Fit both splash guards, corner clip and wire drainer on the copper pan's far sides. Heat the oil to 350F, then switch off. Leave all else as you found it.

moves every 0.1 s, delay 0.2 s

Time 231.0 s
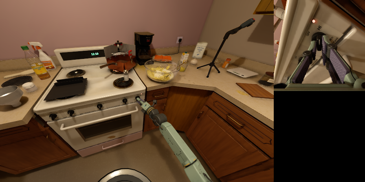C539 R506638385449513585548587515012e570636249

hold
hold
hold
hold
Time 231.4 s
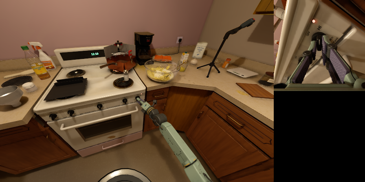C539 R506638385449513585548587515012e570636249

hold
hold
hold
hold
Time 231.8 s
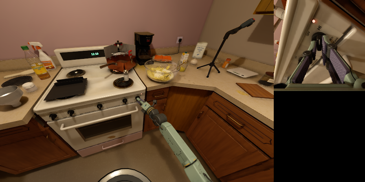C539 R506638385449513585548587515012e570636249

hold
hold
hold
hold
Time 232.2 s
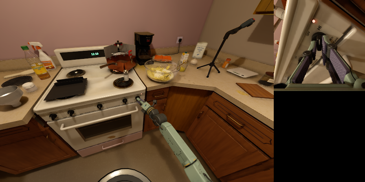C539 R506638385449513585548587515012e570636249

hold
hold
hold
hold
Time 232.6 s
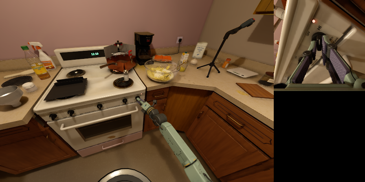C539 R506638385449513585548587515012e570636249

hold
hold
hold
hold
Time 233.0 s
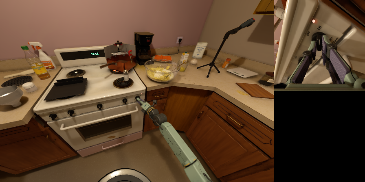C539 R506638385449513585548587515012e570636249

hold
hold
hold
hold
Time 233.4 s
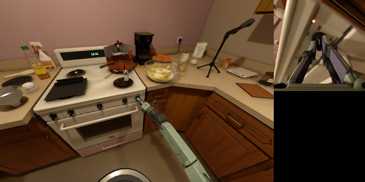C539 R506638385449513585548587515012e570636249

hold
hold
hold
hold
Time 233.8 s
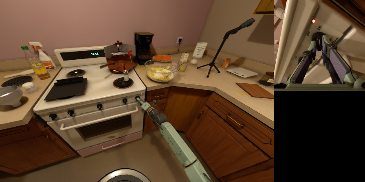C539 R506638385449513585548587515012e570636249

hold
hold
hold
hold
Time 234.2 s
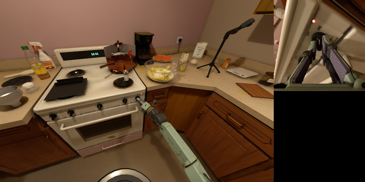C539 R506638385449513585548587515012e570636249

hold
hold
hold
hold
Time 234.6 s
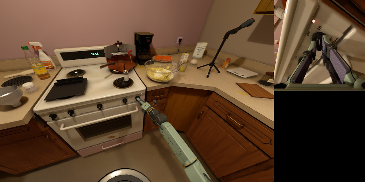C539 R506638385449513585548587515012e570636249

hold
hold
hold
hold
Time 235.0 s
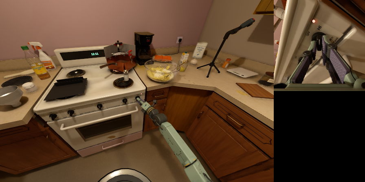C539 R506638385449513585548587515012e570636249

hold
hold
hold
hold
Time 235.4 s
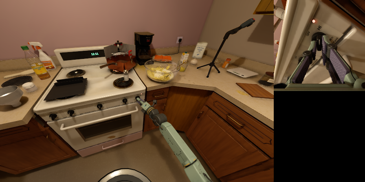C539 R506638385449513585548587515012e570636249

hold
hold
hold
hold
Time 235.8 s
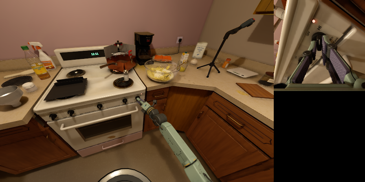C539 R506638385449513585548587515012e570636249

hold
hold
hold
hold
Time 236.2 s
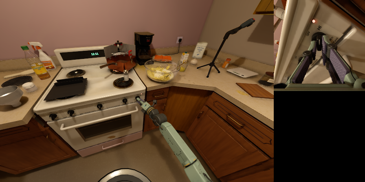C539 R506638385449513585548587515012e570636249

hold
hold
hold
hold
